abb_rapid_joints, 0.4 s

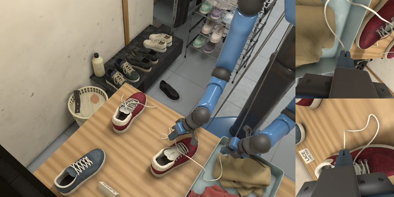R joints -27 20 86 -25 -91 123, 596 -58 916, 41 -27 -87, -89 10 -45, 2. L joints 4 -3 118 28 -104 33, 438 140 921, 16 -44 -88, 42 -78 47, 2. Torso joints 720. Base. Camera 1045 342 2039, -35 -47 -81, -82 57 2
T_ROB_R: MoveAbsJ [-27.2,20.4,86.0,-25.5,-90.6,122.6], vmax, fine, tool0;
T_ROB_R: g_MoveTo 2.3;
T_ROB_L: MoveAbsJ [4.0,-3.0,117.6,27.8,-104.2,32.8], vmax, fine, tool0;
T_ROB_L: g_MoveTo 1.8;
Set_torso [720.0];
Set_base [0.0,0.0,0.0];

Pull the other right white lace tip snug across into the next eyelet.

T_ROB_R: MoveAbsJ [-29.8,23.5,80.2,-32.0,-93.8,127.1], vmax, fine, tool0;
T_ROB_R: g_MoveTo 0.0;
T_ROB_L: MoveAbsJ [4.1,-3.0,117.6,27.8,-104.2,32.7], vmax, fine, tool0;
T_ROB_L: g_MoveTo 0.0;
Set_base [0.0,-0.1,0.0];
